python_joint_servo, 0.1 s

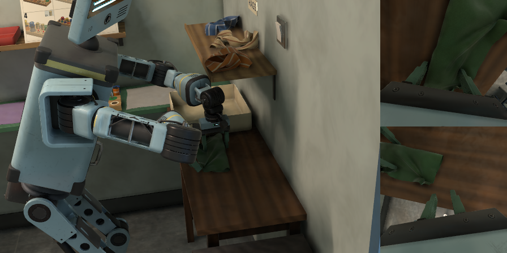R joints 107 36 -113 133 -143 71 87, 399 -96 66, 44 19 -88, 39 -92 0, 33. L joints 86 25 -78 89 -116 89 -25, 508 108 17, 1 1 -100, -100 -6 -1, 75. Torso joints 433. Base. Camera 254 -1623 994, 8 89 -45, 99 -13 -8
right.servo_j([1.867, 0.635, -1.975, 2.325, -2.500, 1.237, 1.525])
right.gripper.move(0.033)
left.servo_j([1.494, 0.431, -1.364, 1.547, -2.022, 1.550, -0.439])
left.gripper.move(0.075)
torso.move(0.433)
base.move(0.000, 0.000, 0.000)

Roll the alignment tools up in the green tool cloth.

left.gripper.move(0.070)
base.move(0.000, 0.000, 0.001)
